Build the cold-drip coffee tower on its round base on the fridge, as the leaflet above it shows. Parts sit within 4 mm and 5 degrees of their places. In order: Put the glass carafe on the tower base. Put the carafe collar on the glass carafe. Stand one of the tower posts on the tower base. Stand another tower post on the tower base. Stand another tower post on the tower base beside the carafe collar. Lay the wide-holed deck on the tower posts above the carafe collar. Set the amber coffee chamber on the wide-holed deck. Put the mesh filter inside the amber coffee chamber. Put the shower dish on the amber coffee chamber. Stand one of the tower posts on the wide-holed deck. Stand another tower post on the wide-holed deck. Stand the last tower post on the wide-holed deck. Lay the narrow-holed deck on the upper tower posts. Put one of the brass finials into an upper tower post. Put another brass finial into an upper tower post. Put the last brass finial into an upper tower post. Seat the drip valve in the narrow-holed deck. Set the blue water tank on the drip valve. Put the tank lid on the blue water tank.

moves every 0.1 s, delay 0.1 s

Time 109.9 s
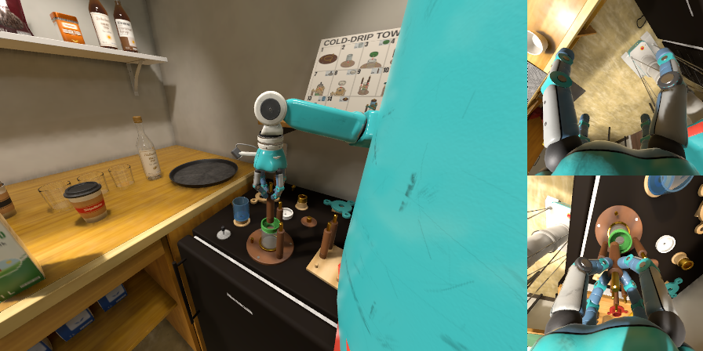C524 R500560353501600500583499556016t500486623i514500623m500516623r484500623e573518341 L399503259500600501554500584126t500573623i573500623m500427623r427500623e395461188 E442525

R475515504500492501500
R485521505500493501500
R492523505500494500500
R496520504
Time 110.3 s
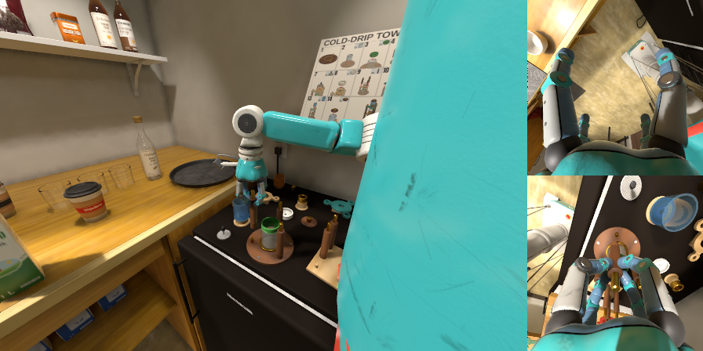C524 R490569355500600500576500565016t500486623i514500623m500516623r484500623e561521343 L399503259500600500554500584126t500573623i573500623m500427623r427500623e395461188 E442525

R499515503
R500508501
hold
hold
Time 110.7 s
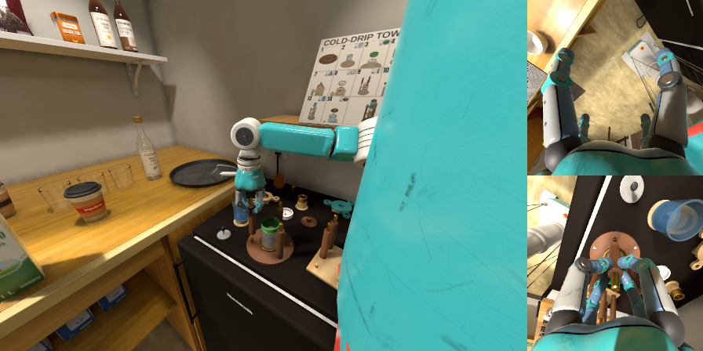C524 R489575356500600499575500567016t500486623i514500623m500516623r484500623e560524342 L399503259500600500554500584126t500573623i573500623m500427623r427500623e395461188 E442525

hold
R500503499501500501500
R500508499502500501500
R500510499m499490495r510500496
R501509499m499490495
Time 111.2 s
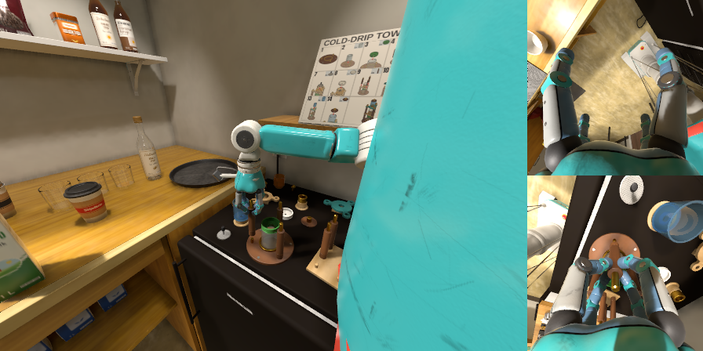C524 R489577356500600501575500567016t500486623i514500623m500516623r484500623e560524341 L399503259500600500554500584126t500573623i573500623m500427623r427500623e395461188 E442525

R501507499m499490495
R500505499m499490495
R500505500m499490495
R501506500m499490495
